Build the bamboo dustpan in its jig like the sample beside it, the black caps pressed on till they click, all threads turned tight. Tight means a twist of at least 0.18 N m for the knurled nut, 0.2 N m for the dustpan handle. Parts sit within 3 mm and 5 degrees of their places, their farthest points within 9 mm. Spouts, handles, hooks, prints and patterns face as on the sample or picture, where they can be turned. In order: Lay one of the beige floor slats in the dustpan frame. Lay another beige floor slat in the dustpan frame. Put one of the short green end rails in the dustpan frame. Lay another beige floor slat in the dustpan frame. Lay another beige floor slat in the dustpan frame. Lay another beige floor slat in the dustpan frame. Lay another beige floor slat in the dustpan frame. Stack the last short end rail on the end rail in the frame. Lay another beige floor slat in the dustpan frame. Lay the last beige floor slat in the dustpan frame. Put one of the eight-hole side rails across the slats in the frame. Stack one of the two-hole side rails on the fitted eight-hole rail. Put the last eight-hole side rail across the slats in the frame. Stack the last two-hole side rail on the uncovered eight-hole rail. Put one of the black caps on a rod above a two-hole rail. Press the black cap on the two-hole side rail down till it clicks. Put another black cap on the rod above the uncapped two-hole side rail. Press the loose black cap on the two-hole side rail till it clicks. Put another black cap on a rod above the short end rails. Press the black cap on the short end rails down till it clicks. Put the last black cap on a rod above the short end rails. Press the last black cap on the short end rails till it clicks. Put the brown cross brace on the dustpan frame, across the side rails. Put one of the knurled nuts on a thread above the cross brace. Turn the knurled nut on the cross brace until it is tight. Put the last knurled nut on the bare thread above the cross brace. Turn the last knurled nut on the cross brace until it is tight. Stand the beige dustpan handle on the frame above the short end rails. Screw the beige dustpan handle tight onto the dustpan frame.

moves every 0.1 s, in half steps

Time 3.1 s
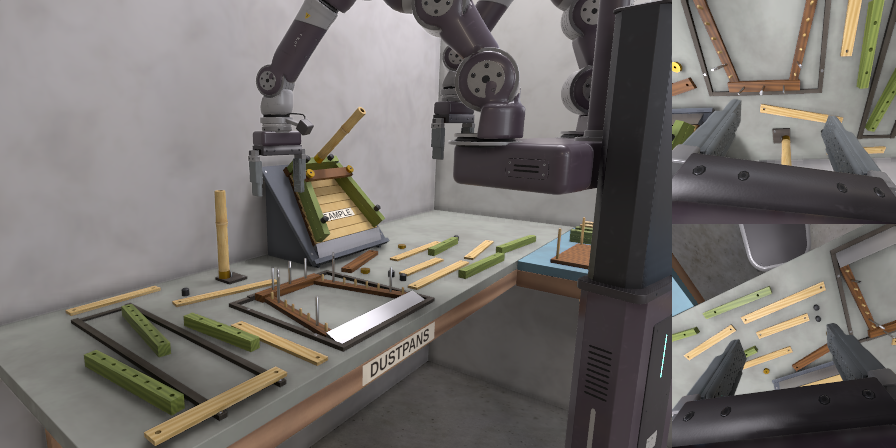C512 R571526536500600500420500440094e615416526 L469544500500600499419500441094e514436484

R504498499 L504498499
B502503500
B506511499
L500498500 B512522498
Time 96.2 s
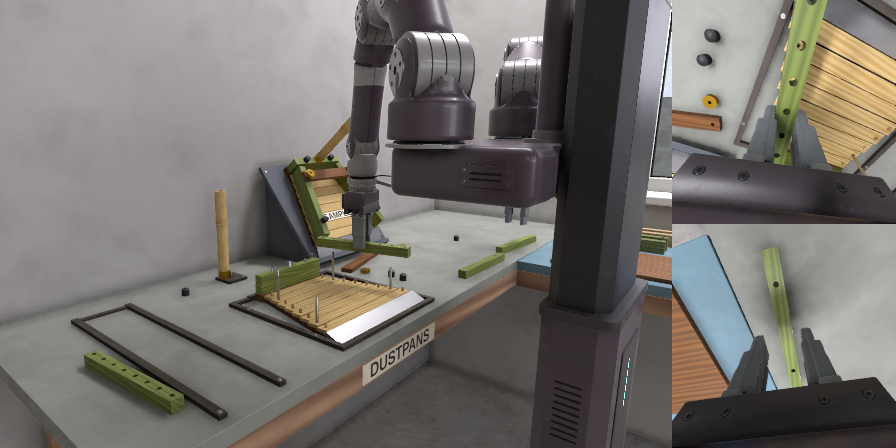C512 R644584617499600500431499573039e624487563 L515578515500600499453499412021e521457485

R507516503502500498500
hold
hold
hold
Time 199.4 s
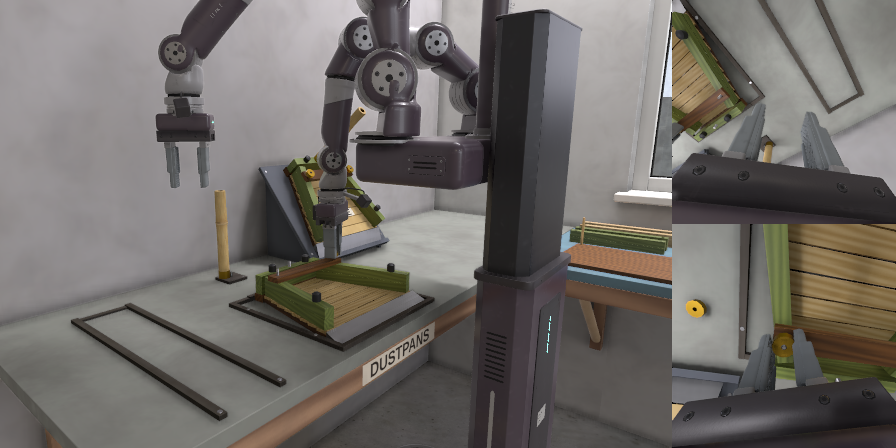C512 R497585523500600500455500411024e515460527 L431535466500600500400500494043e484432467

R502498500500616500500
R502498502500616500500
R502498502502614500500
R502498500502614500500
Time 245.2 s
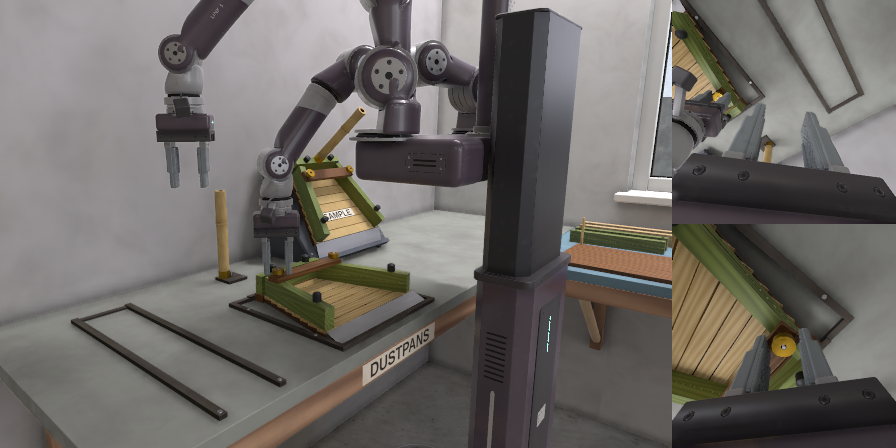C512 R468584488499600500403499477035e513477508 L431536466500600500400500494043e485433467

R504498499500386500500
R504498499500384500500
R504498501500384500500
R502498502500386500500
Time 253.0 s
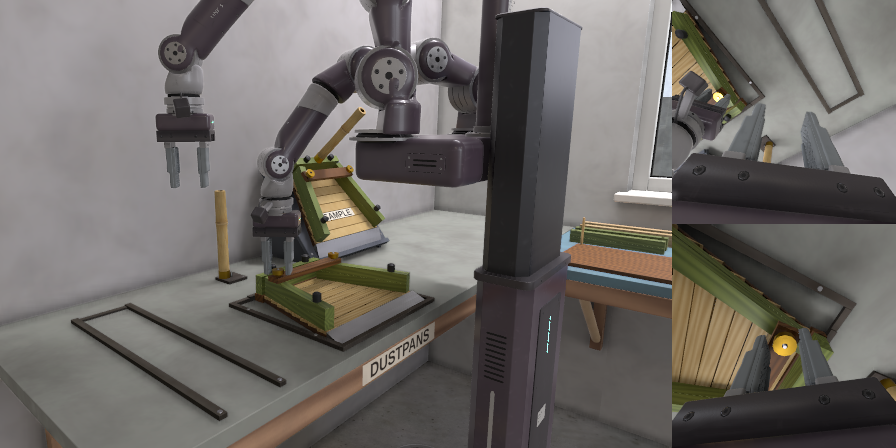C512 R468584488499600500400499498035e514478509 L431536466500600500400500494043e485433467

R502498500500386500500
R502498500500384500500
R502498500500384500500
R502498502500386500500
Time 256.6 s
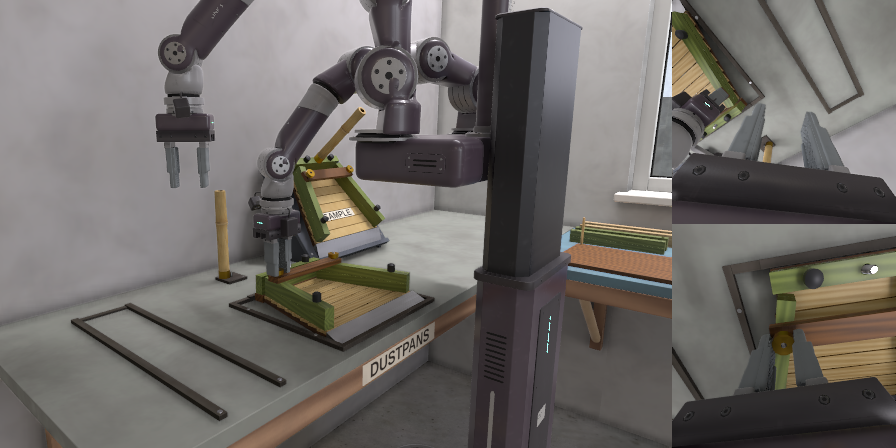C512 R468584488499600500570501572024e514478508 L431536466500600500400500494043e485433467

R502498502498616500500
R502496502500616500500
R504496501500616500500
R504496501500614500500
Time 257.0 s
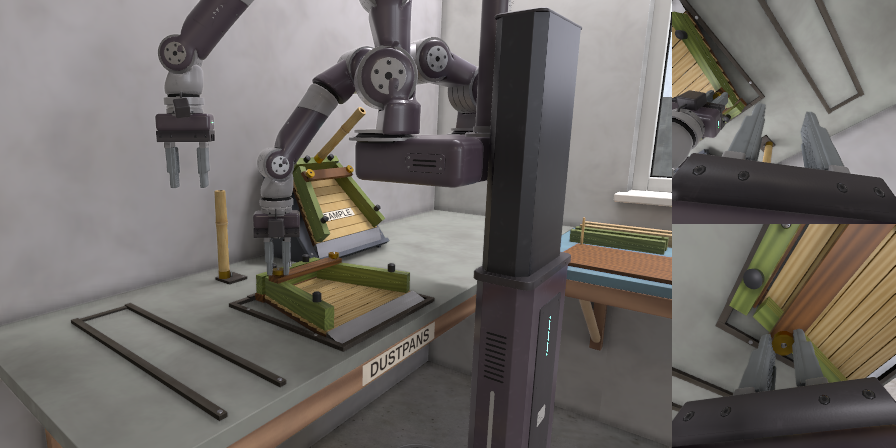C512 R468584488499600500600501497024e514478509 L431536466500600500400500494043e485432467

R504496501500614500500
R504496499500616500500
R504496499498616500500
R504496499498616500500
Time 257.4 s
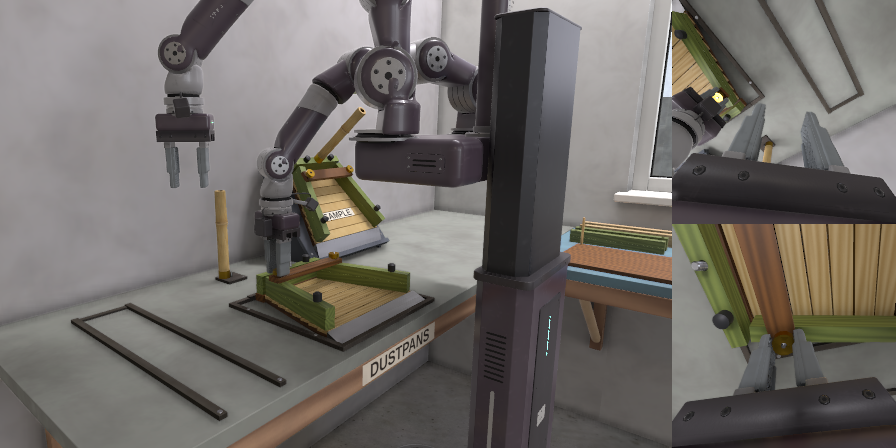C512 R468584488499600500566501424024e514478509 L431536466500600500400500494043e485432467

R504496501500616500500
R504496499500614498500
R506496499498614500500
R506496499498616500500
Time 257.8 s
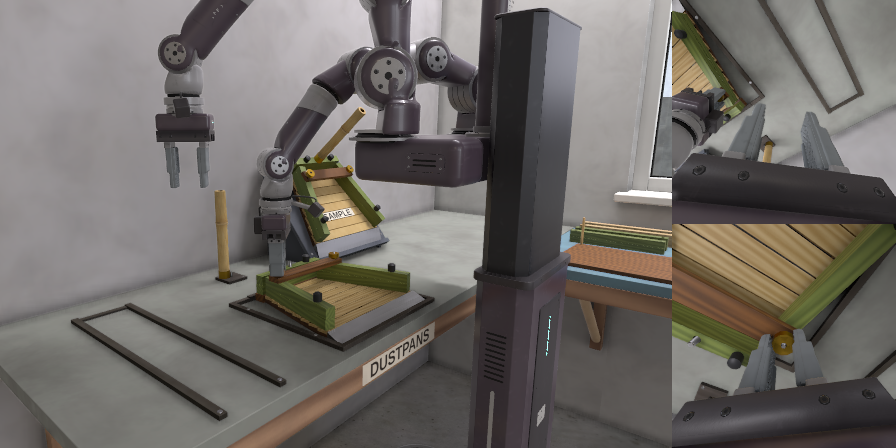C512 R468584488499600500489500401024e514478509 L431536466500600500400500494043e485432467

R506496499498616500500
R506496499498614498500
R505496497498614498500
R504496497498616500500
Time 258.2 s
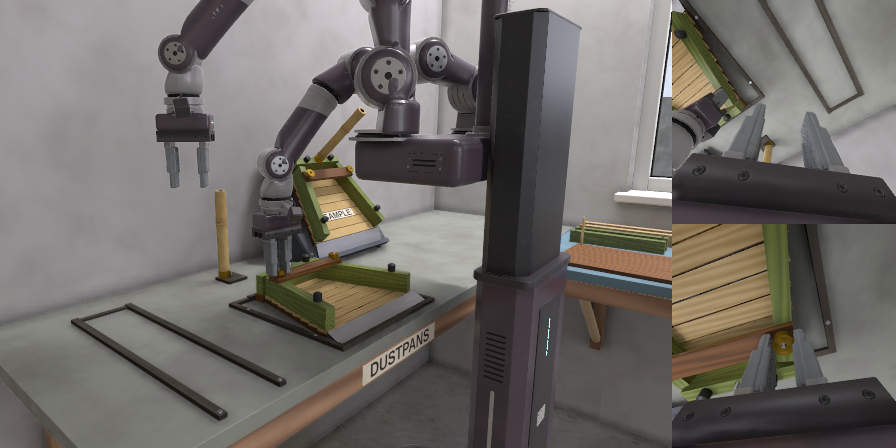C512 R468584489499600500420499440024e514478509 L431536466500600500400500494043e485432467

R504496497498616500500
R504496497498616500500
R504496497498616500500
R504496497498616500500
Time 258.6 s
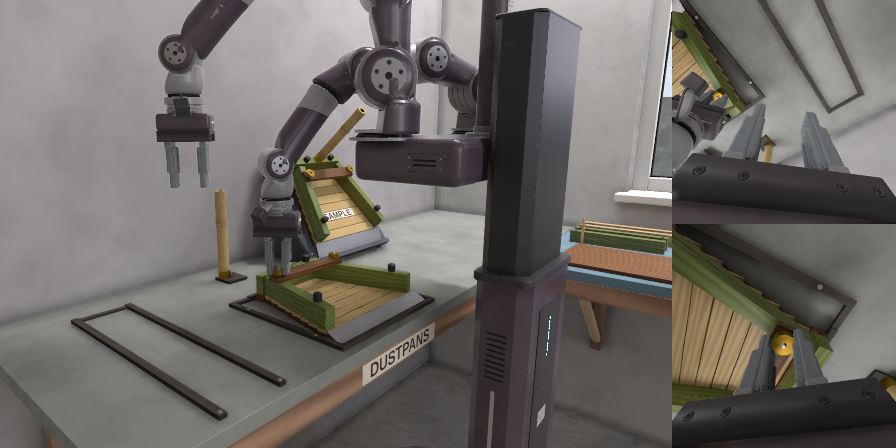C512 R468584489499600500402499519024e514478509 L431536466500600500400500494043e485432467

R501496496498614500500
R501496496498614500500
R502496498498590502500
R502496498498548502500
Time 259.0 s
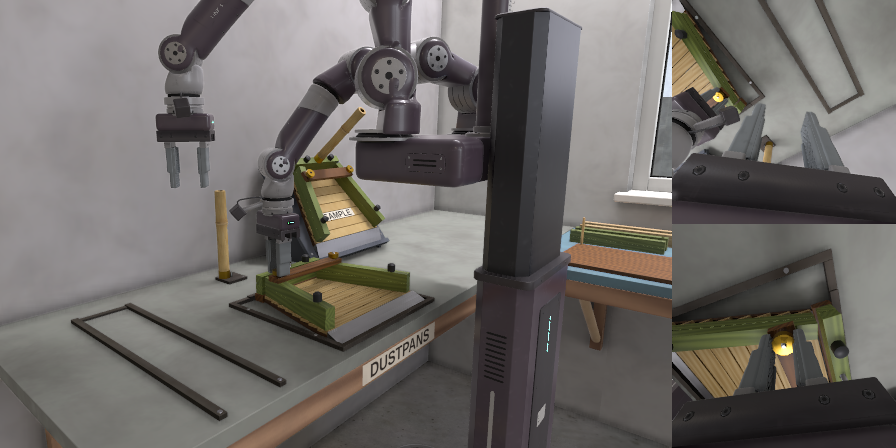C512 R468584488499600500437500578024e514478509 L431536466500600500400500494043e485433467

hold
hold
hold
R502496498500498500511
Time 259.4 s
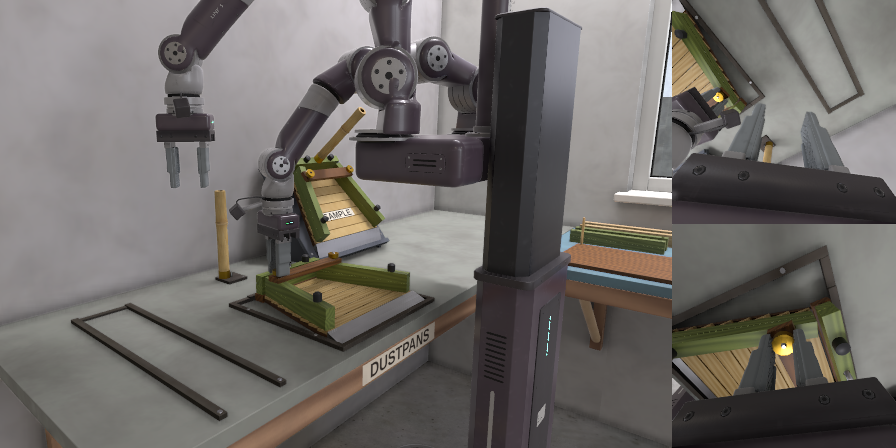C512 R468584488499600500439500579024e514478509 L431536466500600500400500494043e485433467

hold
hold
hold
R502498502500476500500
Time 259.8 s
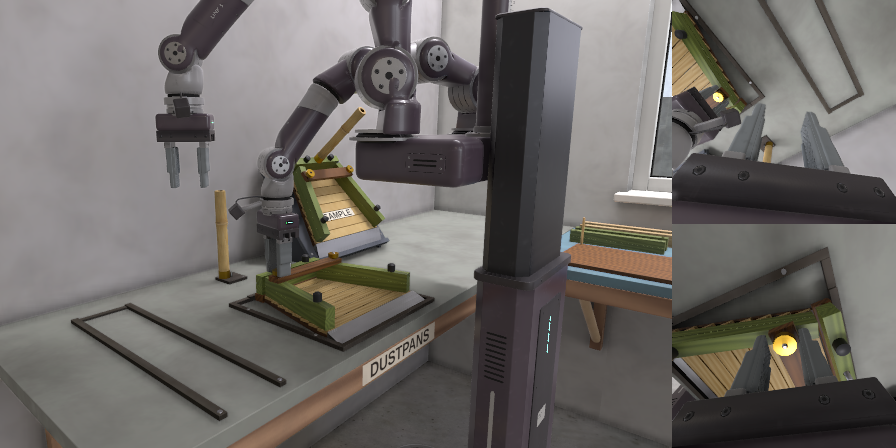C512 R468584488499600500438500578035e514478509 L431536466500600500400500494043e485433467

R502498502500432500500
R502498502500398500500
R502498500500386502500
R502498500500386502500
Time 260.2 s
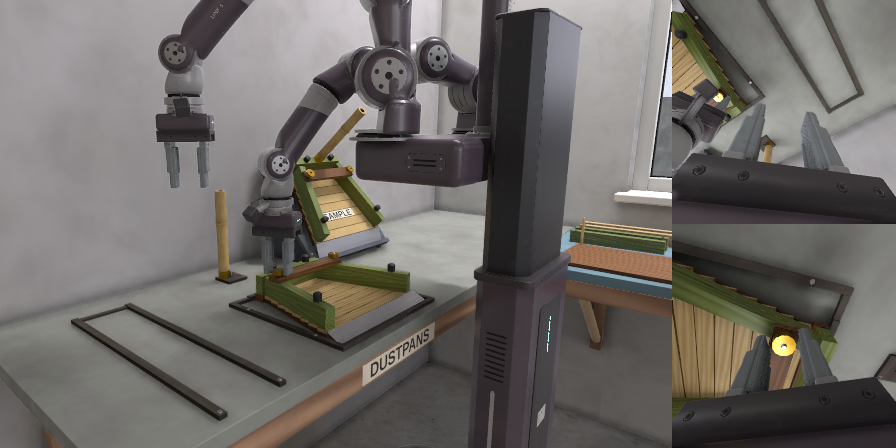C512 R468584488498600500402499519035e514478509 L431536466500600500400500494043e485433467

R504498499500386500500
R504498501500384500500
R502498502500384500500
R502498502500384500500
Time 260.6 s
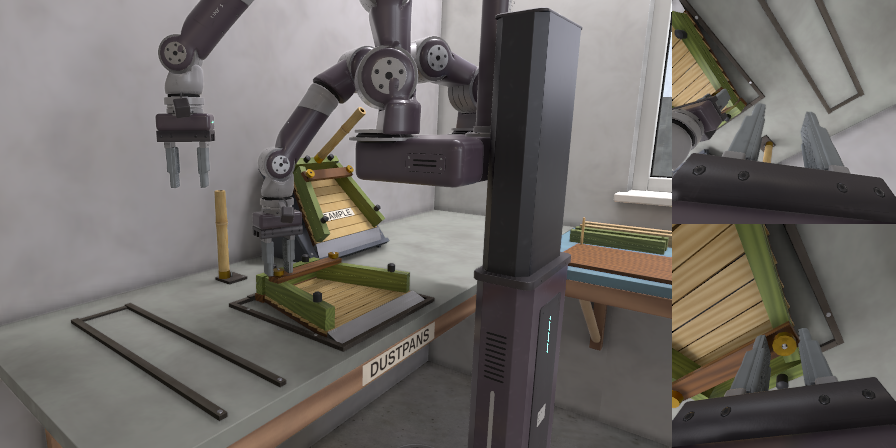C512 R468584488499600499420499441035e514478509 L431536466500600500400500494043e485433467

R502498500502384500500
R502498500502386502500
R502498500500386500500
R504498501500384500500
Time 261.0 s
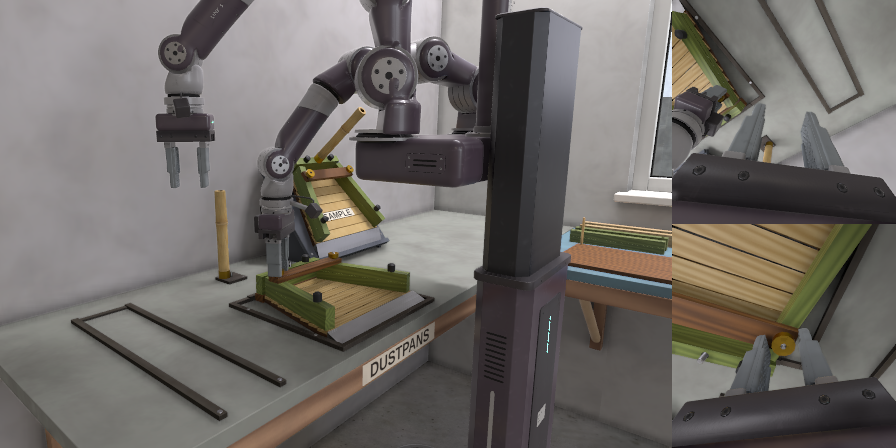C512 R468584488499600499489499401035e514478509 L431536466500600500400500494043e485433467

R502498502500384500500
R502498500500386502500
R502498500500386500500
R504498501502384500500
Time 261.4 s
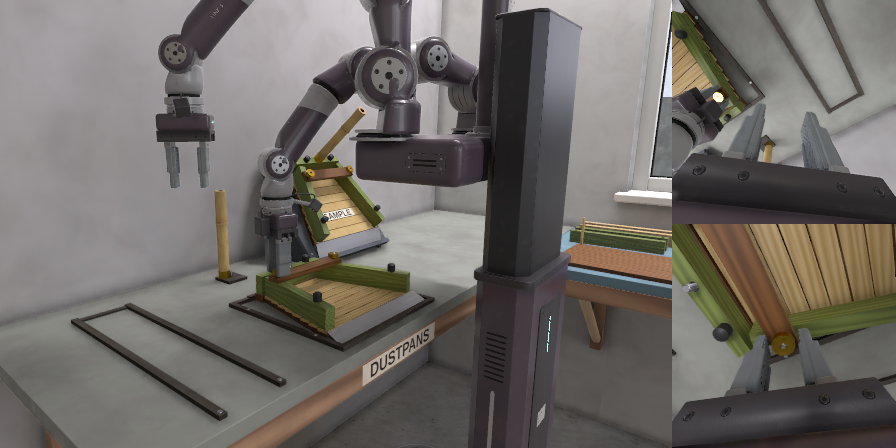C512 R468584488499600499566500425035e514478509 L431536466500600500400500494043e485433467

R502498502502384502500
R502498500500384502500
R502498500500386500500
R502498502500386500500
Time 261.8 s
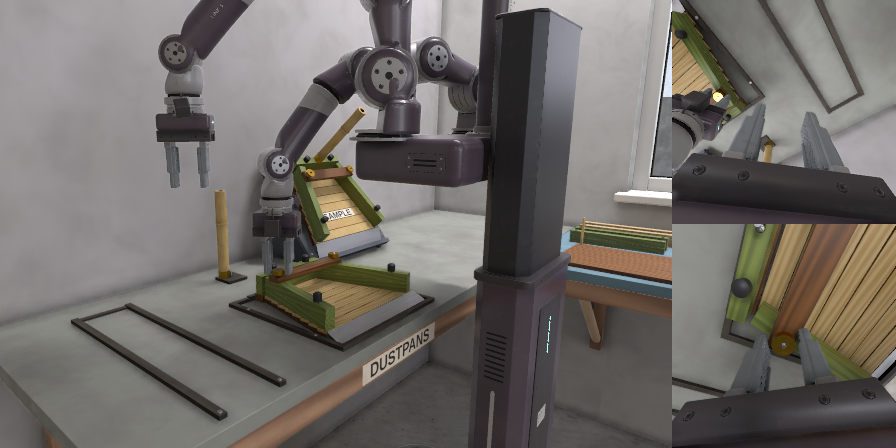C512 R468584488499600500600501497035e514478509 L431536466500600500400500494043e485433467

R502498502500384500500
R502498500500384502500
R502498500500386502500
R504498499500386502500
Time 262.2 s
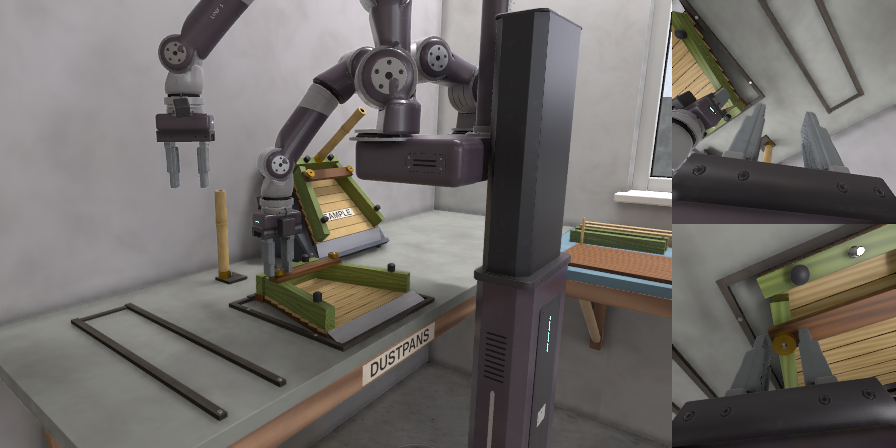C512 R468584488499600499570501571035e514478509 L431536466500600500400500494043e485433467

R504498501502384500500
R502498502502384500500
R502498500500384500500
R502498500498410502500
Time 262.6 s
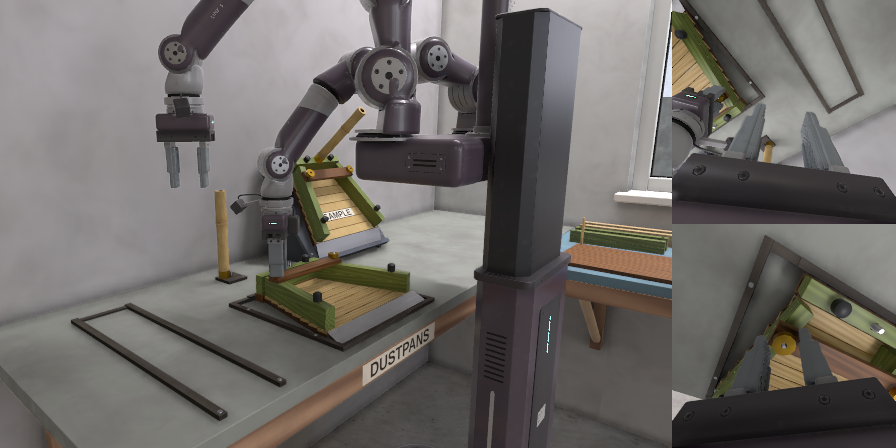C512 R468584488499600500496500600035e514478509 L431536466500600500400500494043e485433467

R502498500500454502500
hold
hold
R502498502500500500482
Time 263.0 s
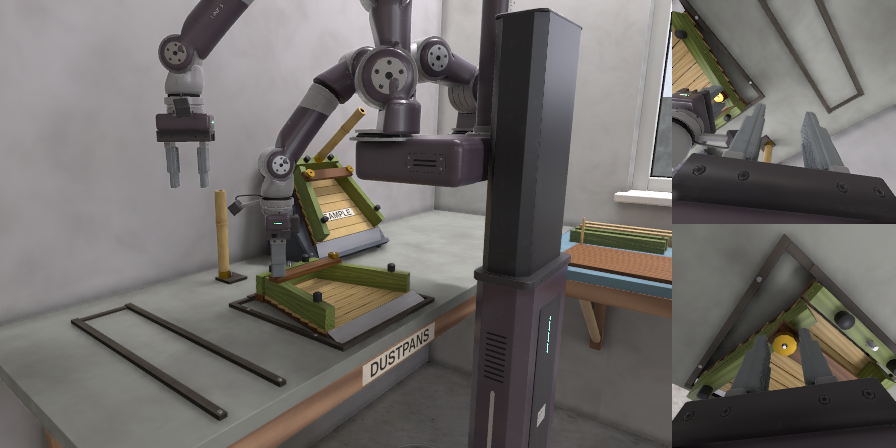C512 R468584488498600500484500599035e515478509 L431536466500600500400500494043e485433467

hold
hold
hold
R504498499498526500500
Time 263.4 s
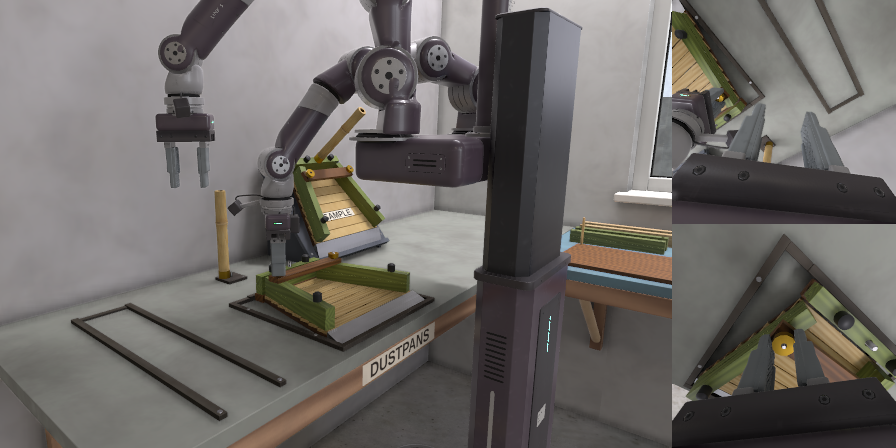C512 R468584488499600500485500599025e514478509 L431536466500600500400500494043e485433467

R504498499498570500500
R504498499500602500500
R504498499500612498500
R504498499498614498500
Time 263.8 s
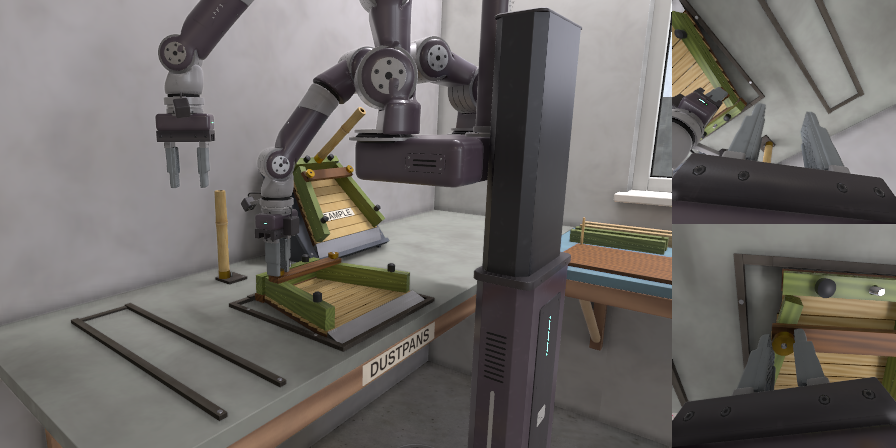C512 R468584488499600500553501585025e514478509 L431536466500600500400500494043e485433467

R504498499498616500500
R504498499500616500500
R504498499500616500500
R504498499498614500500
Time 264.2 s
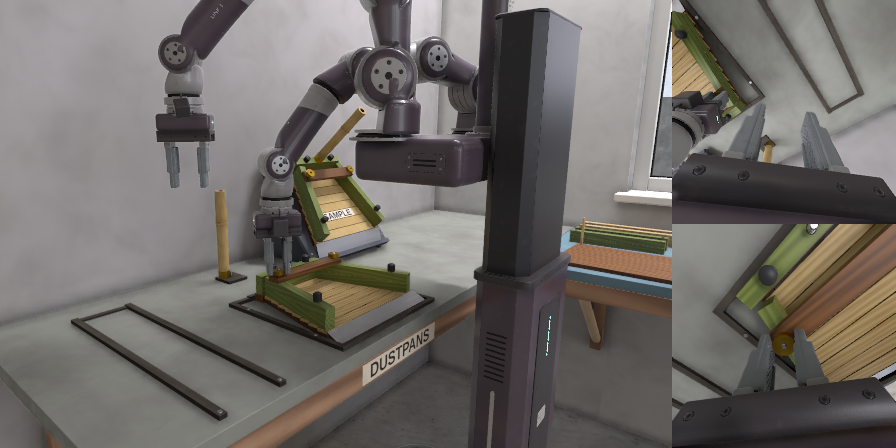C512 R468584488499600500598501518025e515478509 L431536466500600500400500494043e485432467

R504498499498614500500
R504498499498616500500
R504498499500616500500
R504498499498614500500
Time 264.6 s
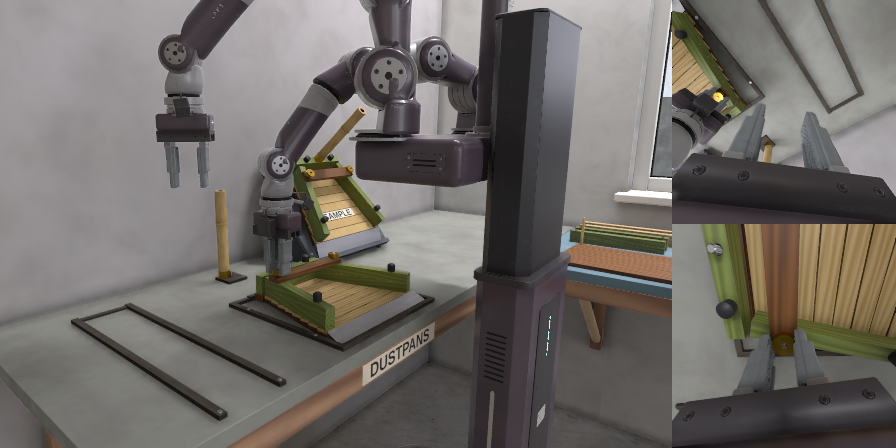C512 R468584488499600500580501440025e515478509 L431536466500600500400500494043e485432467

R504498499498614500500
R504498499498616498500
R504498499498616498500
R504498499498616498500
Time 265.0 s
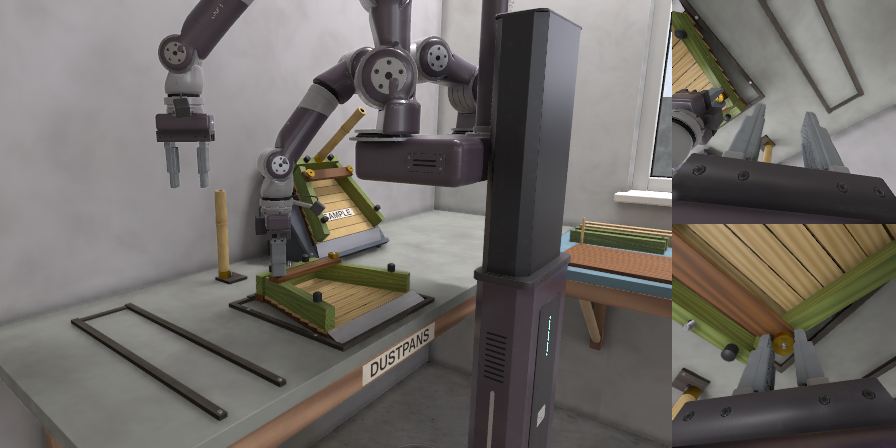C512 R468584488499600500510500401025e515478509 L431536466500600500400500494043e485432467

R504498499498616500500
R504498499498616500500
R502496500500614500500
R502496500500614500500
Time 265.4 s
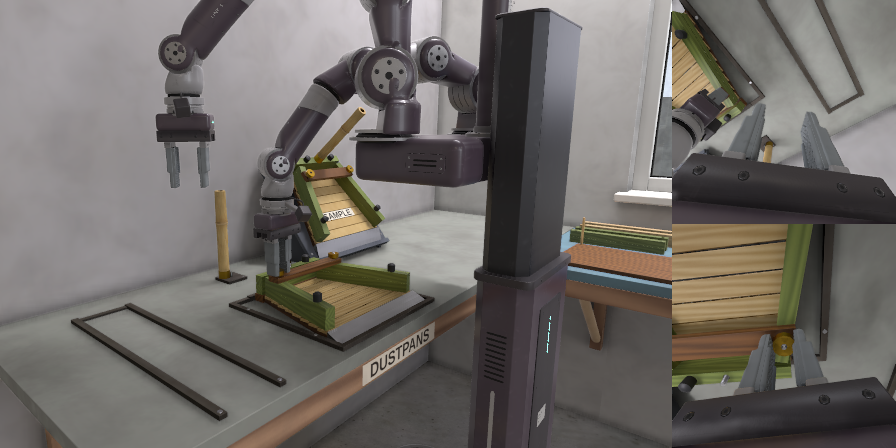C512 R468584488499600500434499425024e515478509 L431536466500600500400500494043e485433467

R502496500498616500500
R502498502500500500500
hold
hold
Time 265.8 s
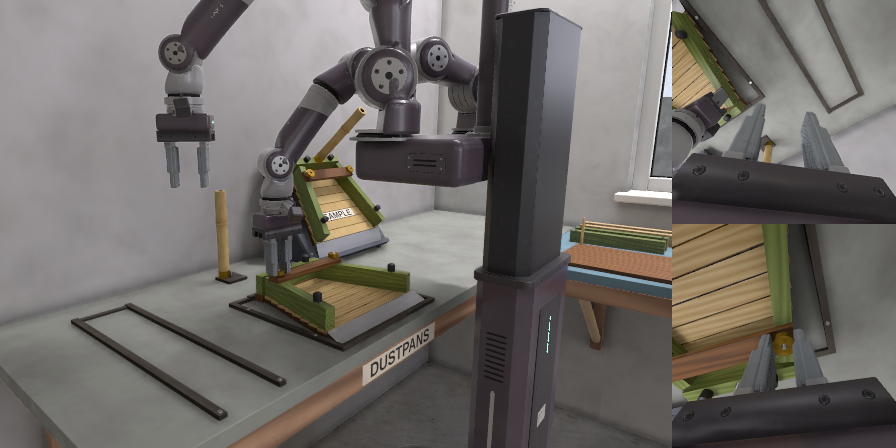C512 R468584488499600500426499432024e514478509 L431535466500600500400500494043e485432467

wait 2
R504498499500502500490
R504498499500514500500
R504498501500528500500
R502498502500524500500
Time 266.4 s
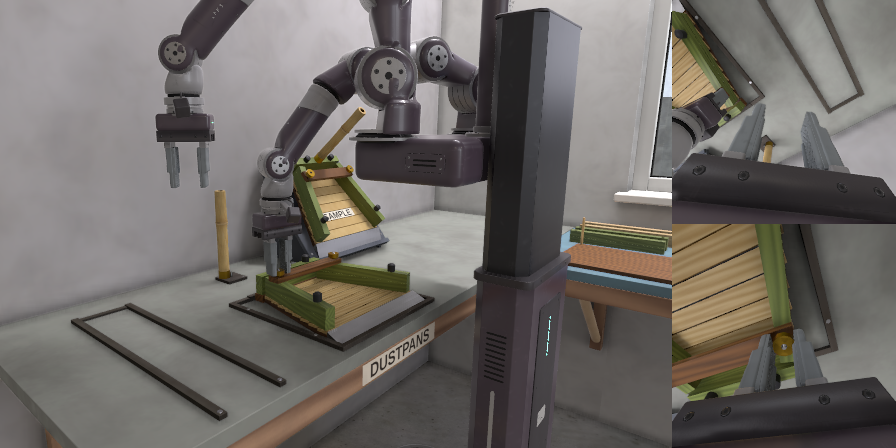C512 R468584488499600500421499439024e515478509 L431536466500600500400500494043e485433467

hold
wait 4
R502500502
hold
hold
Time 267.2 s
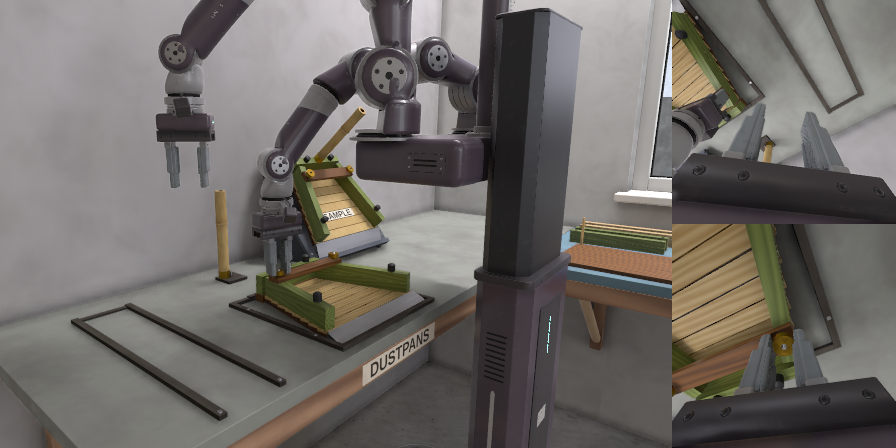C512 R468584488499600500418499442024e514478509 L431535466500600500400500494043e485432467

R502500502500516500500
R502500502500528500500
R502500502500524500500
hold
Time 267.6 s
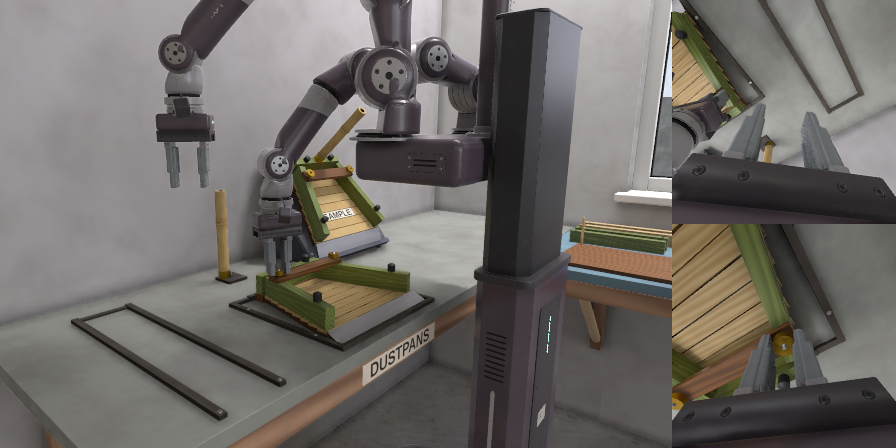C512 R468584488499600500412499453024e514479509 L431536466500600500400500494043e485433467

hold
R502500502500502502515
hold
hold
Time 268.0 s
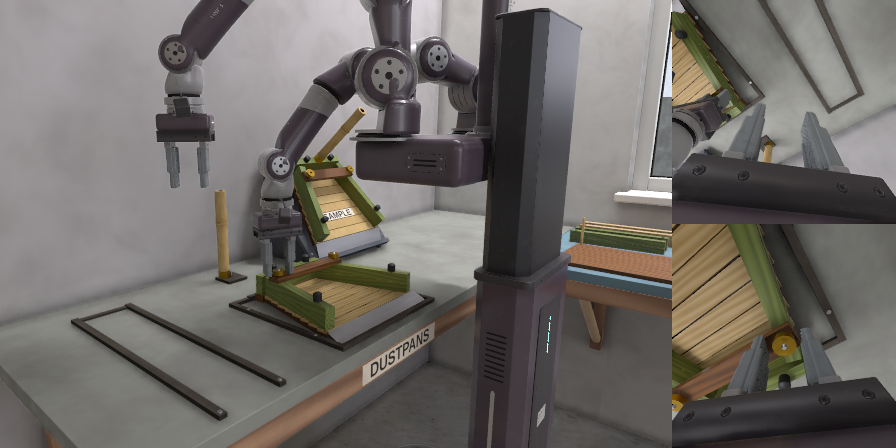C512 R468584488499600500411499454039e514478509 L431536466500600500400500494043e485433467

R502498500
R502496500 L502498502500500500503
R502484500 L503498514
R505470503500500500505 L502500528
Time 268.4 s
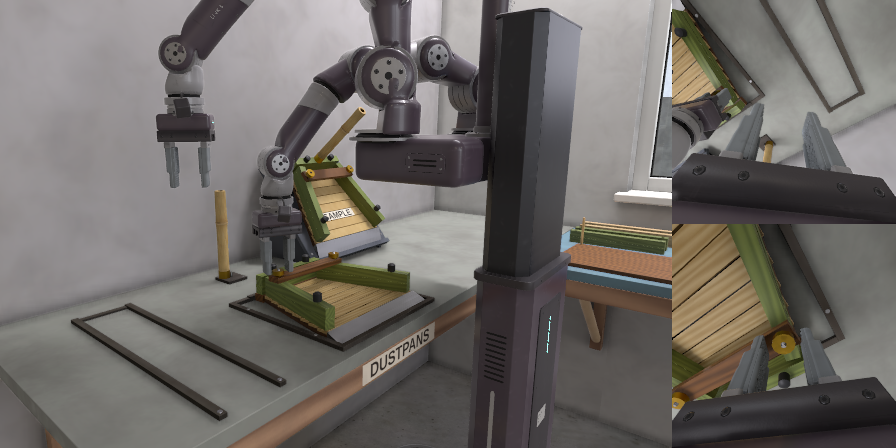C512 R468582488499600500411499454039e515478509 L431536467500600500400500494046e484433468

R518452521 L501500557
R535444544500500498500 L500502582
R553454569 L500502602
R568474586 L500504612
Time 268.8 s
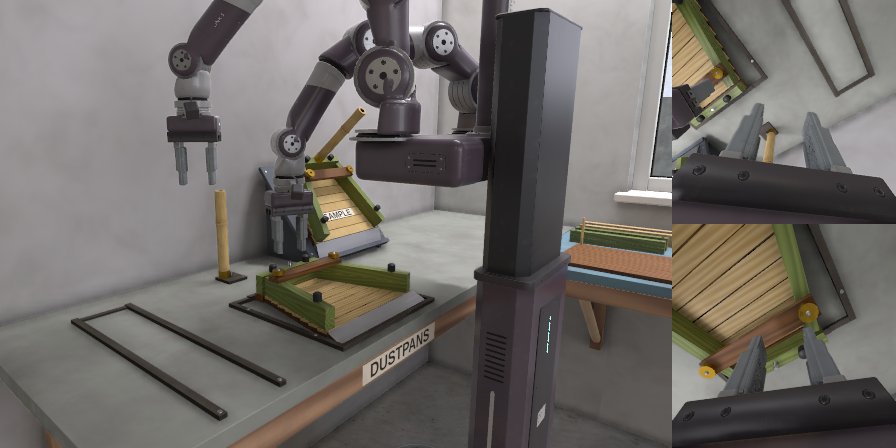C512 R476573499499600500411499454044e517464513 L430536485500600500400500494046e483433474

R574490595 L499504616
R576496595 L497504617
R576498595 L496504615502498502500
R576500595 L498504615
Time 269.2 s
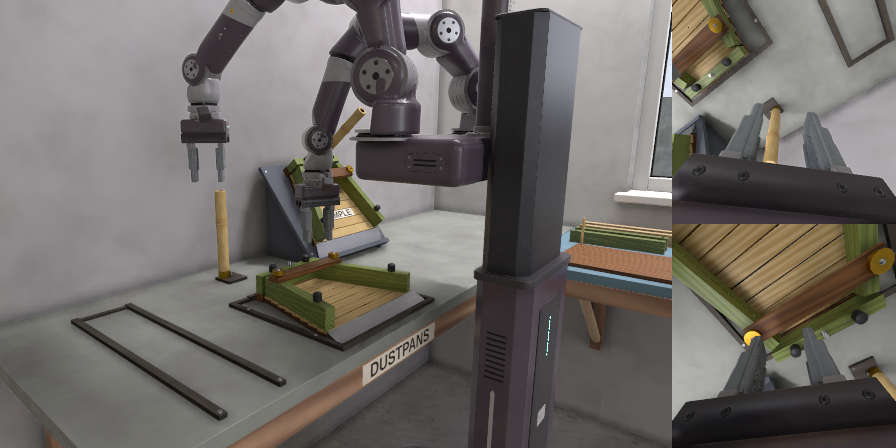C512 R490573518499600499411499454044e521454524 L429538508500600499400500493046e480437485

R576500597 L498504615
R576498597 L498504611502500500500
R576498595 L499504596
R573500589 L500502580
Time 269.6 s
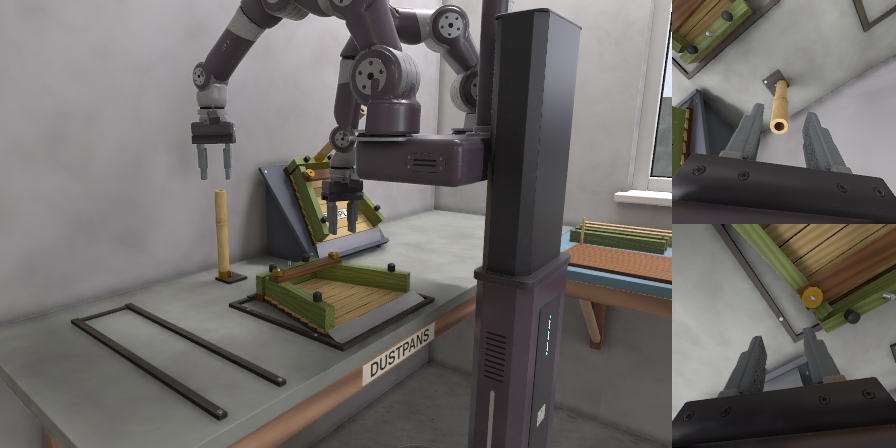C512 R505573538499600499411499454044e524449537 L428539530500600499400500493046e477442497

R565500579 L501500555
R554500565 L500500533500498502500
R540498545 L503500514
R524498528 L503498504500500500500
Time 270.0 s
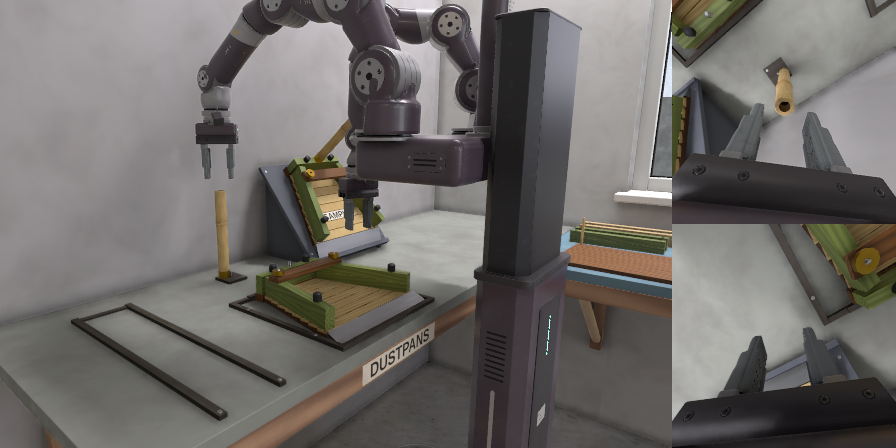C512 R514573550499600500411499454044e527447548 L428539536500600499400500493046e476445502

R511498514
hold
hold
R502500500
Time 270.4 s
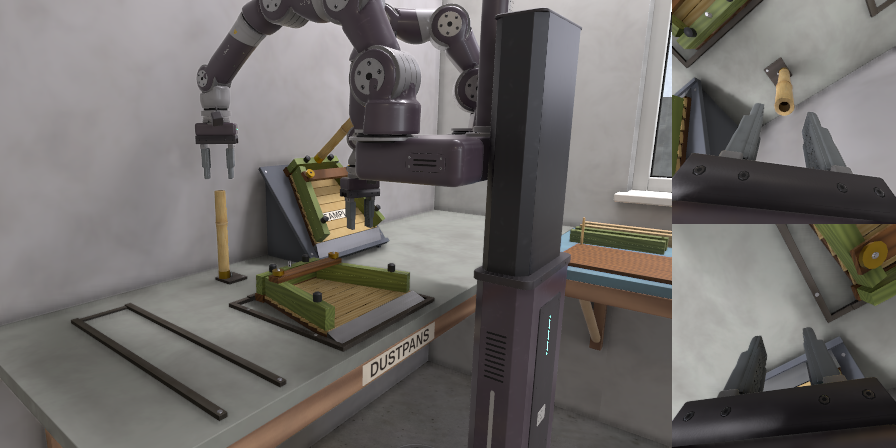C512 R515573551500600500411500454044e528447549 L428539536500600499400500493046e476445502

hold
hold
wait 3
R502500500 L502508500
L502522500
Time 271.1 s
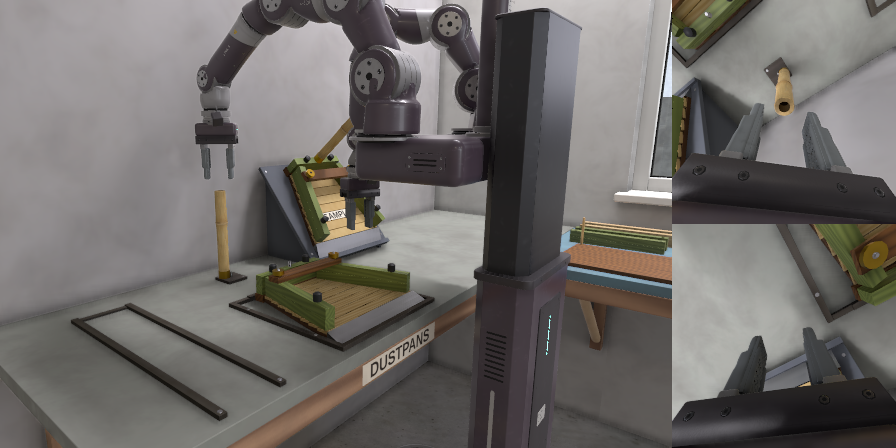C512 R515573551500600500411500454044e528447549 L428540536500600499400500493046e476446502

L502542500
L502558500
L502564500
L502556500
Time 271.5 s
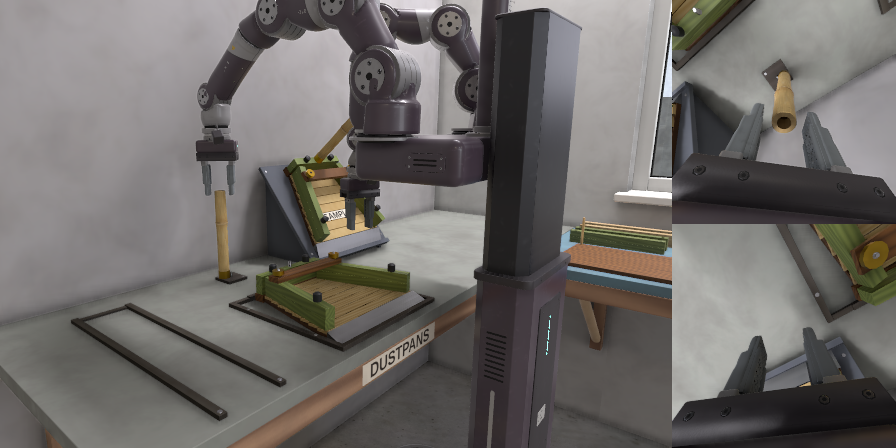C512 R515573551500600500411500454044e528448549 L428551536500600499400500493046e473452504

L502540500
L504524497
L504510499
hold
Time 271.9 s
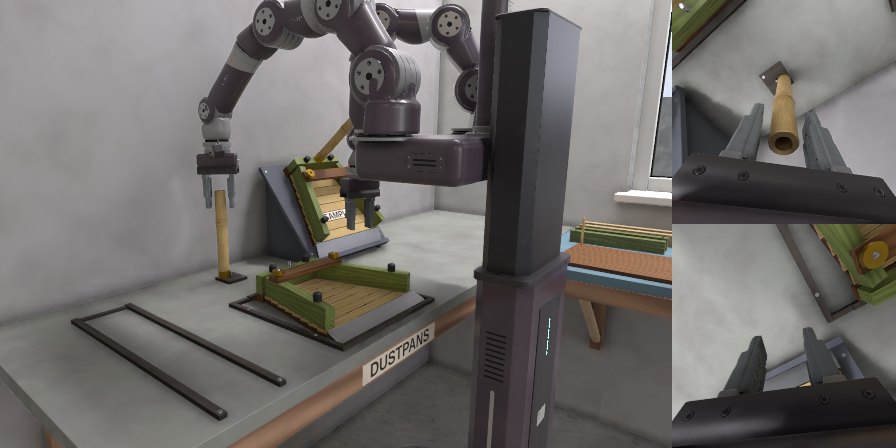C512 R515573551500600500411500454044e528448549 L428557535500600499400500493046e472456505

hold
hold
L502498500500500500460
L502498500500500500460
L502498498500500500468
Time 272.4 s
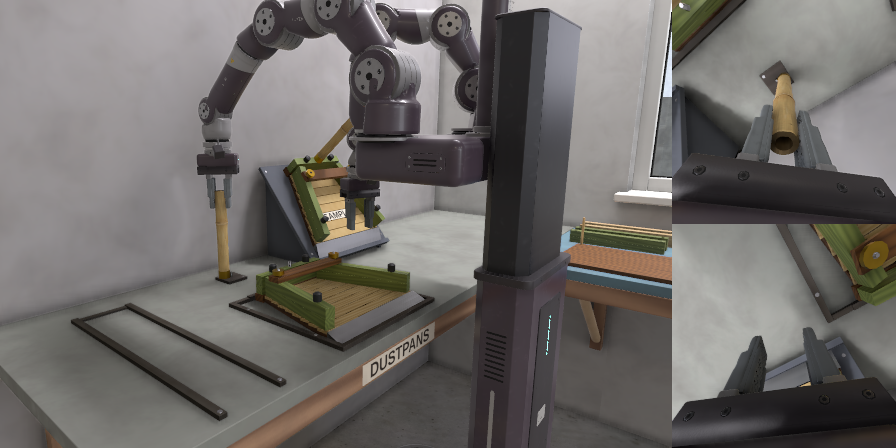C512 R515573551500600500411500454044e528448549 L428557536500600499400500493027e472456505

hold
L502490500
L502478500
L508454498500500502500
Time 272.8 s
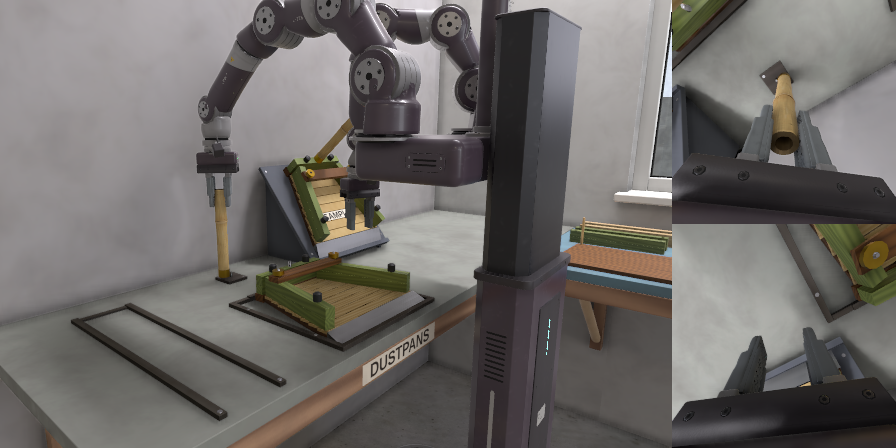C512 R515573551500600500411500454044e528448549 L428556536500600499400500493027e472455504

L519430492502500502500
L544424483
L573438467
L597458456
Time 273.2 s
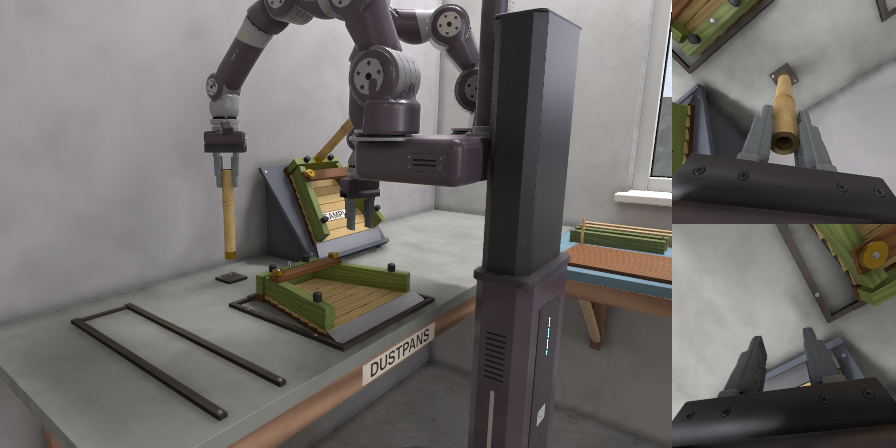C512 R515573551500600500411500454044e528448549 L435543532499600501400499493027e481442499

L609472452
L611482451
L608486450
L599486454
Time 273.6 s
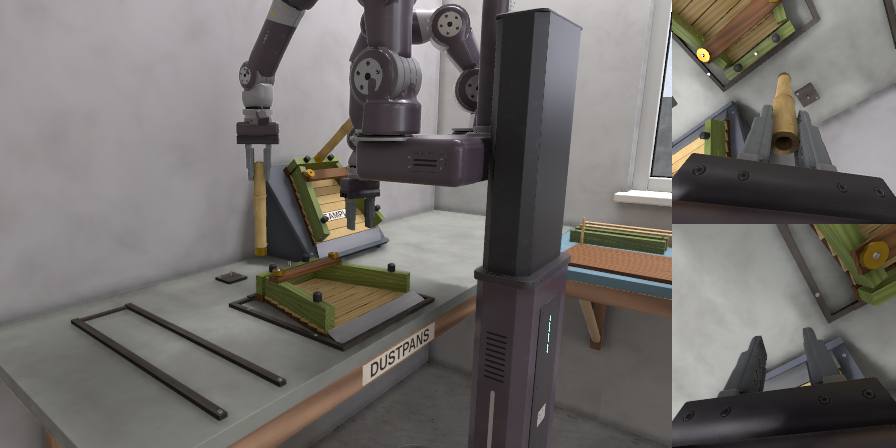C512 R515573551500600500411500454044e528448549 L454539524499600501400499493027e496431491

L584488461
L566490471
L543494481
L526496489
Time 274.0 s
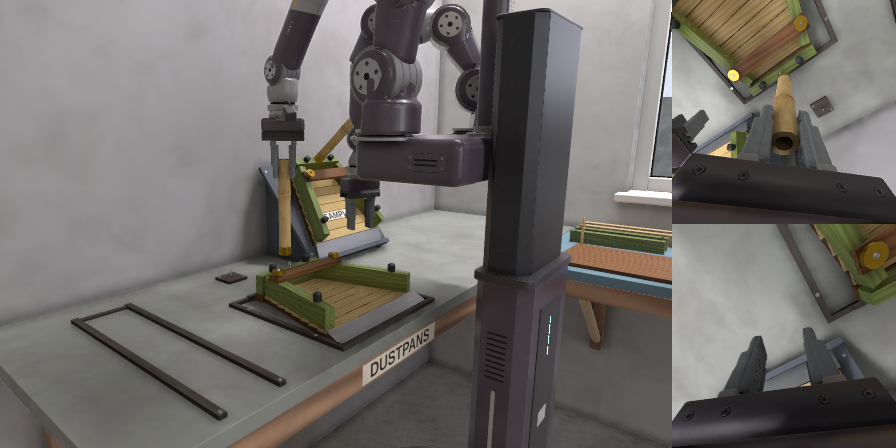C512 R515573551500600500411500454044e528448549 L471537516499600501400499493027e505426485

hold
hold
hold
L502506500e502512500
